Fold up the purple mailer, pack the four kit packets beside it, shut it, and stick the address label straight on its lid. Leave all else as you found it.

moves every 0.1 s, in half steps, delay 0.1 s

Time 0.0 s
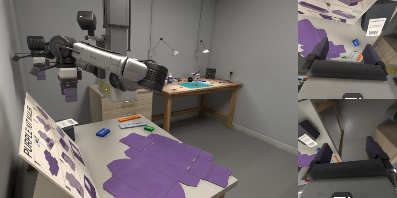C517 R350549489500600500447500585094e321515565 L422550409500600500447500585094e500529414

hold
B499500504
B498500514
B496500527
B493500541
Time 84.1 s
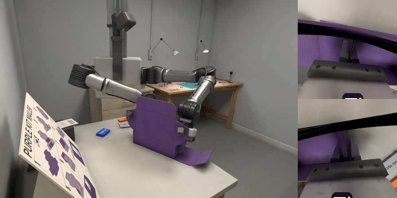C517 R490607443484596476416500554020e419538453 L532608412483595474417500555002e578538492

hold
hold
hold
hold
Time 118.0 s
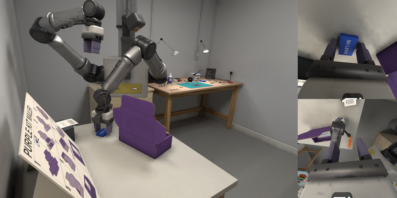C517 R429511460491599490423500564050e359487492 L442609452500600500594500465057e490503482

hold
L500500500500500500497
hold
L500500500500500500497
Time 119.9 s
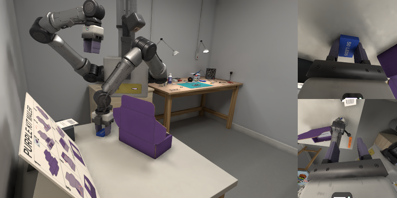C517 R429511460491599490423500564050e359487492 L442609452500600500594500466041e490504481

L502442501e548480496
L508414506e570470499
L515406517500498500500e579468502
L527420532500486500500e579466509
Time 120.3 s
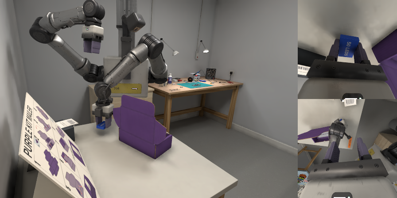C517 R429511460491599490423500564050e359487492 L443594454500600500594500466041e503499481

L541446545500474500500e569466513
L551470555500466500500e555460523
L558484557500462500500e543452532
L563494544502462500500e542462528
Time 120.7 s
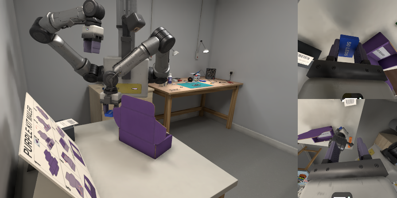C517 R429511460491599490423500564050e359487492 L454586464500600499599500488041e515490486

L566498522502462500500e555482515
L567500495500462500500e565502502
L567502472500462500500e571516494
L566504450502462500500e575532485
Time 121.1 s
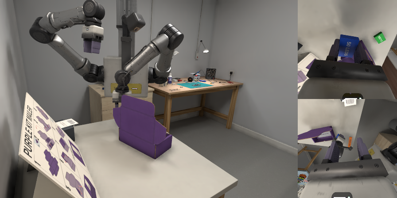C517 R429511460491599490423500564050e359487492 L467586464500600500599500516041e528489487

L565506434502462500500e581552477
L565508425500460500500e586566474
L567508425500460498500e577564480
L567506425500462498500e564560485
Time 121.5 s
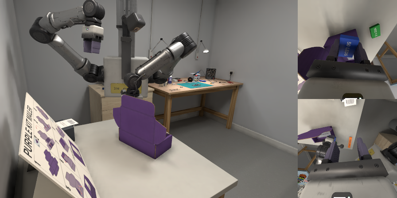C517 R429511460491599489423500564050e359487492 L479587452500600500592500540041e541498483

L567506423500462500500e547546492
L565506423498462500500e542544493
L565506423498462500500e535544493
L562508428500464500500
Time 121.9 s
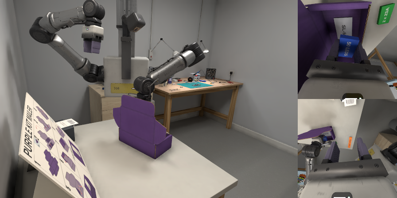C517 R429511460491599490423500564050e359487492 L495588433500600500575500566041e554511481

L554506438500468500500
L534502462500480498500
hold
L500500498
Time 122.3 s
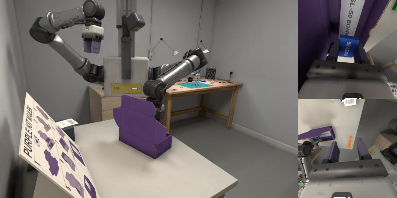C517 R429511460491599490423500564050e359487492 L503589425500600501564499577041e556514480

hold
L500506500
L498534500e508530492
L498562500e511550487
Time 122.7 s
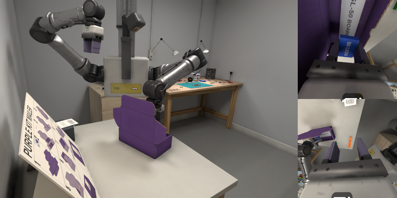C517 R429511460491599490423500564050e359487492 L503592425500600500564499577041e556517479

L498570500e504550484
L500560500e499536488
L500546500e498524492
L500534500498500500515e497514495
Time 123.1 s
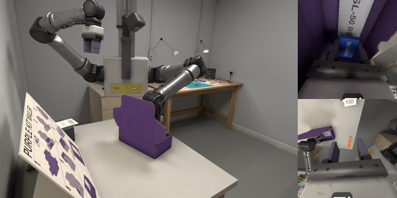C517 R429511460491599490423500564050e359487492 L503603425500600501564499577041e556524477

L500518500
L500506500
hold
hold
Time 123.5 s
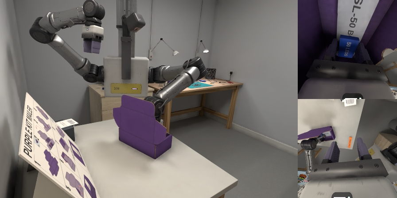C517 R429511460491599490423500564050e359487492 L503607425500600500564500577056e556526476

hold
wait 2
L500456500
L499412502e506454517
L493394514e508440525
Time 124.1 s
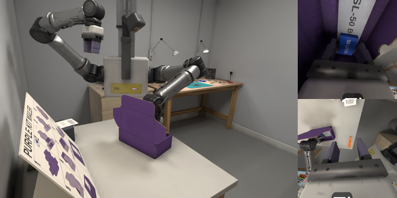C517 R429511460491599490423500564050e359487492 L502598425500600499564500577056e557521478

L484412533502498500500e506444525
L468444562502494500500e506454523
L455476584500492500500e501460518
L452496595500492500500e496466516
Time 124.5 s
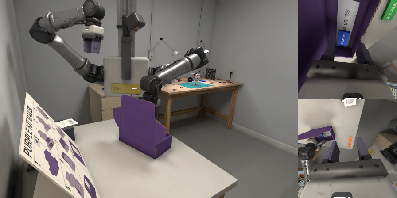C517 R429511460491599490423500564050e359487492 L497585437500600500561500579056e558511483

L453502597502492500500e493470512
L463510598502490500500e494476510
L480520598500488502497e501480512
L514540585500488502500e518494514
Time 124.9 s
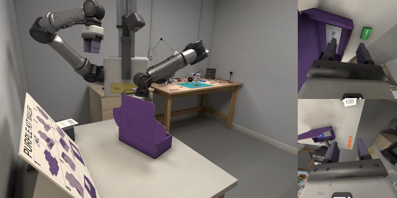C517 R429511460491599490423500564050e359487492 L489586454501600500556500583056e557506485

L544554565502490500500e539514515
L560556542502490500497e559542514
L558548524e564550515
L535528509500496500500
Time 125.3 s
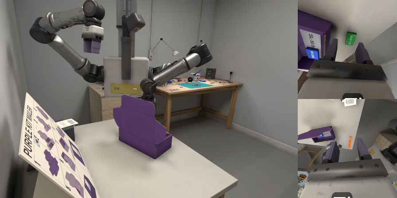C517 R429511460491599490423500564050e359487492 L500598467500600500550500587051e568512489

hold
L500500500
hold
L500504502500500500497
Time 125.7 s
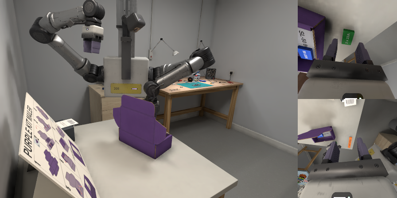C517 R429511460491599490423500564050e359487492 L501599467500600500549500587051e569513489

L498526500e507536488
L496550501e505556478
L496554501
L498542500500500500497
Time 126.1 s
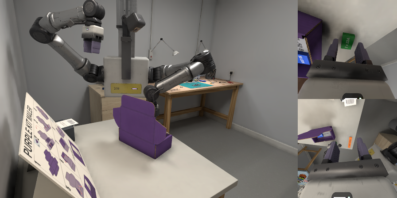C517 R429511460491599490423500564050e359487492 L501606468500600500549500587048e570519487

L500524500
hold
hold
L500498498500500500497
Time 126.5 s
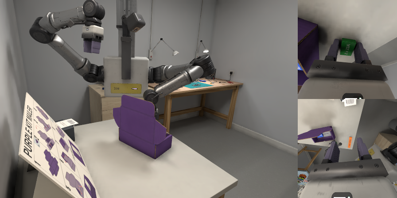C517 R429511460491599490423500564050e359487492 L501610468500600500549500587045e569523485

hold
L500500500500500500497
hold
L500500500500500500497
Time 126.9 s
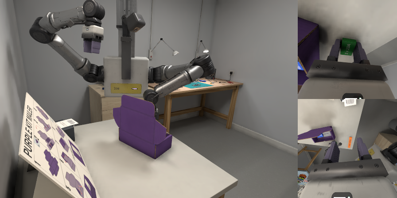C517 R429511460491599490423500564050e359487492 L501610468500600500549500587039e569523485

hold
L500500500500500500497
hold
L500500500500500500497
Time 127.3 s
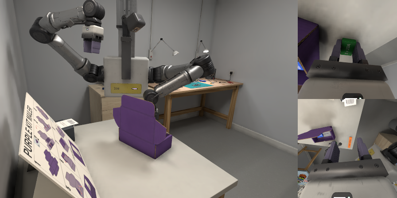C517 R429511460491599490423500564050e359487492 L501610468500600500549500587031e569523485

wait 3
L500472500
L500442498
L498416490
L490410478500502500500e499452521
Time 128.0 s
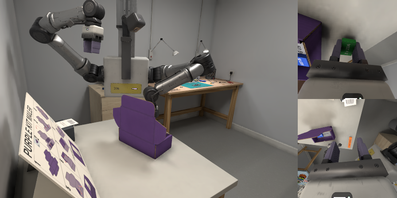C517 R429511460491599490423500564050e359487492 L500602467500600500549500587031e571517488

L477424452500508500500e480464503
L466450426500514500500e462484481
L460478409500518500500e449506463
L457498404500518500500e443518457
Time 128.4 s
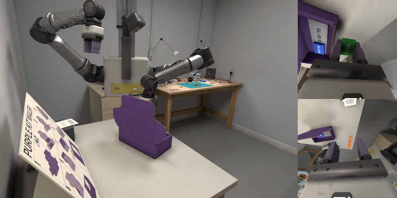C517 R429511460491599490423500564050e359487492 L496589458500600500554500584031e567513487

L461508411500516500500e443524457
L466508424500514500500e450520465
L480506454
L491504482
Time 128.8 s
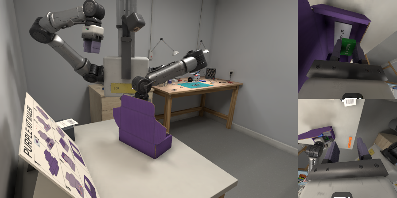C517 R429511460491599489423500564050e359487492 L488589439500600501564499577031e553517478

L500500498498500500500
hold
L500506500
L500534500
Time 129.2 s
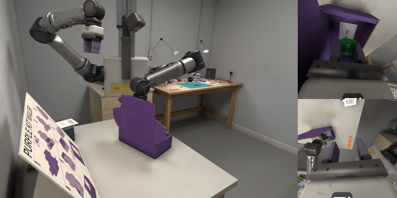C517 R429511460491599490423500564050e359487492 L487589438500600500564500577031e553518478

L500562500
L500570502
L498560500e493528487
L500546500e494520491
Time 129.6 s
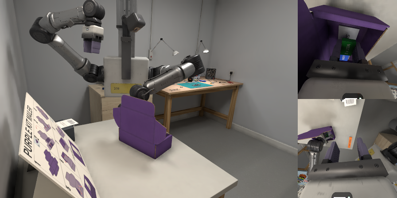C517 R429511460491599490423500564050e359487492 L487601438500600500564500577031e552524475

L500534500500498500514e494516493
L502518500
L500506500
hold
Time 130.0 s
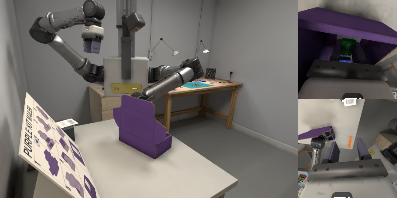C517 R429511460491599490423500564050e359487492 L487607438500600500563500577033e552527474

hold
hold
hold
hold
L500456500
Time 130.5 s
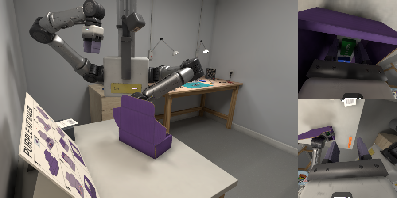C517 R429511460491599490423500564050e359487492 L487607438500600500563500577045e552527474

L500414502500500500503
L498400509500496500500e510440524
L494420524500490500500
L489452538500480500500
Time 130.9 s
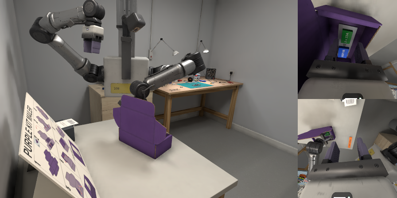C517 R429511460491599489423500564050e359487492 L487591439500600500562500579046e554519477

L488484549500470500500
L485504555500462500500
L482512560500462500500e496478507
L483514562500462500500e489478505
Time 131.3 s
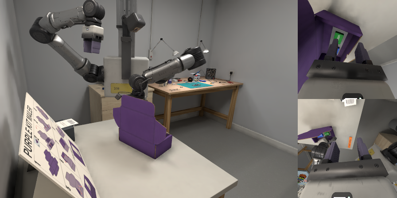C517 R429511460491599490423500564050e359487492 L483588451500600500540500592048e554512480

L483514564502462500500e487478505
L483514564502462500500
L483514564500462500500
L481514563500462500500
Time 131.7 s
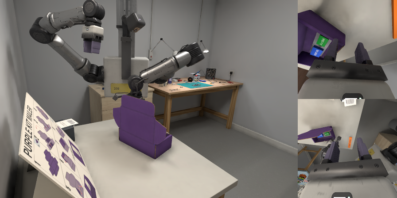C517 R429511460491599490423500564050e359487492 L480591465500600500513500599048e551508481

L483514562500462500500
L483514564500462500500e471478501
L483514564500462502500e467476500
L482514565500462502500
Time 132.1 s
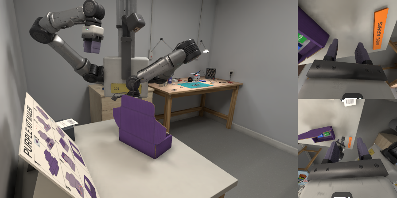C517 R429511460491599490423500564050e359487492 L477594476500600500489500599048e547505481

L483514562500462500500
L483514562502462500500
L483514562502462500500
L483514564500462500500e448484499
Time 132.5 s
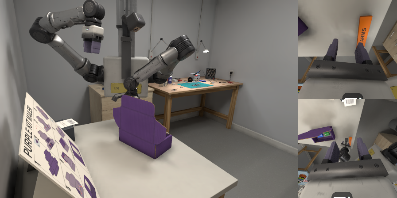C517 R429511460491599490423500564050e359487492 L473597491500600500459500591048e536500480

L484512560500464500500e447484501
L489508538500476500500
hold
hold
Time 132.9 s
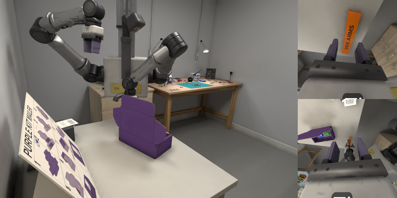C517 R429511460491599490423500564050e359487492 L471599500500600500444500583048e528498480

hold
L501526506500502502497
L501552510
L500556508
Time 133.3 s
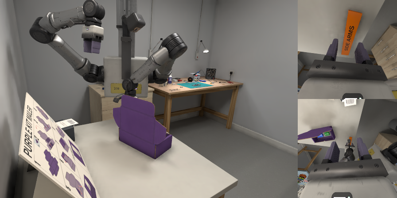C517 R429511460491599490423500564050e359487492 L471604501499600500445500583048e526502478

L499542502
L502522500
L502508500500500498497
L500500500
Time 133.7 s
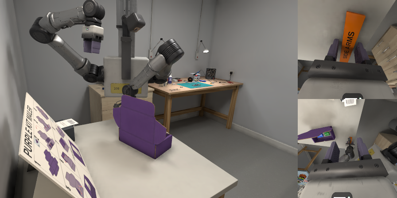C517 R429511460491599490423500564050e359487492 L471610501500600500445500583042e524506475

L500500500500500500497
hold
L500500500500500500497
hold
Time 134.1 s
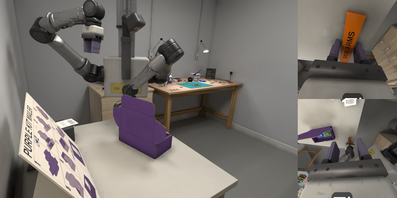C517 R429511460491599490423500564050e359487492 L471610501500600500445500583036e523506475

L500500500500500500497
hold
L500500500500500500497
hold
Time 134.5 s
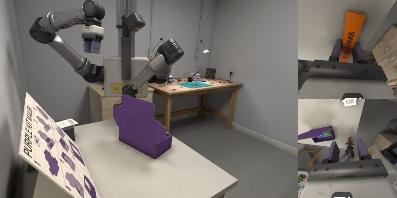C517 R429511460491599490423500564050e359487492 L471610501500600500445500583030e523506475

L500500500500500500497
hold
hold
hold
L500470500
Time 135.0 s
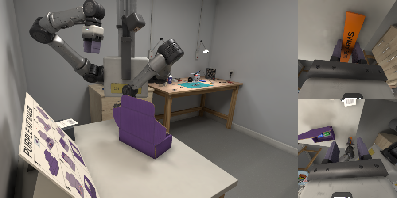C517 R429511460491599490423500564050e359487492 L471610501500600500445500583029e523506475

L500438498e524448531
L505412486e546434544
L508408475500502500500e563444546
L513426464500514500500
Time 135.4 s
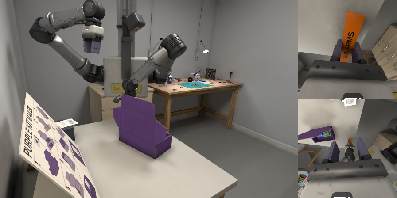C517 R429511460491599490423500564050e359487492 L471596499500600500445500583030e532495483

L515454455502528500500
L519478446502538500500
L521490437500540500500
L525498429500540500500
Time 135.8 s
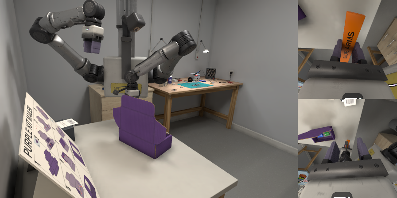C517 R429511460491599490423500564050e359487492 L475587489500600500463500593029e545498485

L527502427500538500500e540530496
L526504425500538500500e534528497
L526504425498540500500e530528496
L526504425498540500500e528532495
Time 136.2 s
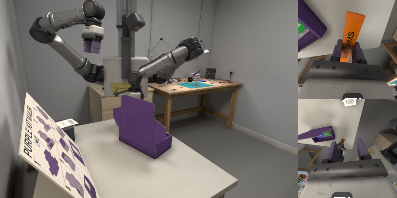C517 R429511460491599490423500564050e359487492 L480588474500600501491499600029e553504484

L527502427500540500500e523530494
L525502428500540500500e517530494
L524502426498540500500e515528494
L526502425498538500500e511528493
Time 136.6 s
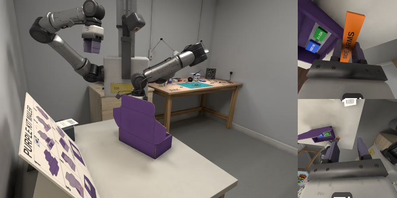C517 R429511460491599490423500564050e359487492 L486588458500600501520499598029e557511482

L526502425500538498500
L527502427500540500500
L524502426500540500500
L527502427498540500500e497524488
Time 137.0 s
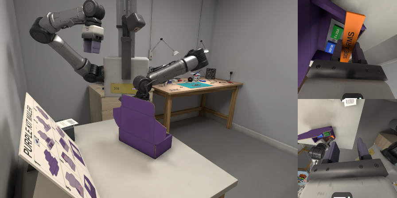C517 R429511460491599490423500564050e359487492 L491589442500600501546499589029e559517480

L524504432498536500500e493520487
L516502457498524500500
hold
hold
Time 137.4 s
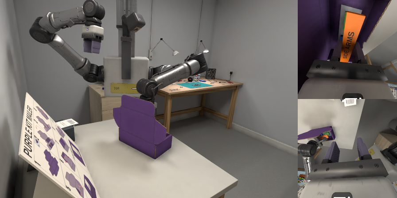C517 R429511460491599489423500564050e359487492 L495589431500600500564500577029e558520479

hold
L500526498
L500550498
L500558500
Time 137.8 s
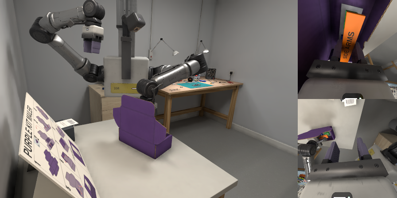C517 R429511460491599490423500564050e359487492 L495591431500600500564500577029e558521478

L500548500
L500538500e494514493
L500528502500500500515
L500514500
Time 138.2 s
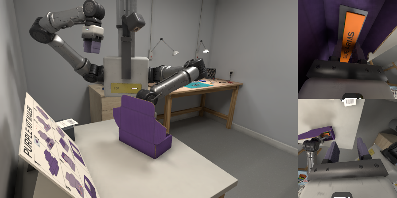C517 R429511460491599490423500564050e359487492 L495602431500600500564500577029e557527476

hold
L500500500
hold
hold
